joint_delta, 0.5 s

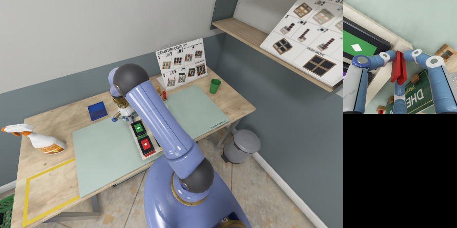R joints -16 47 -3 92 3 40 9, 560 119 58, 2 -1 -100, 100 5 2, 18, tips 0 -17 146, 14 8 147, -15 8 147. Torso joints 545. Base. Camera 5 117 780, 52 -28 -81, -47 -88 0

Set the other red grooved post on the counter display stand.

R500500500500500499500512t500494500i506503500m494504500
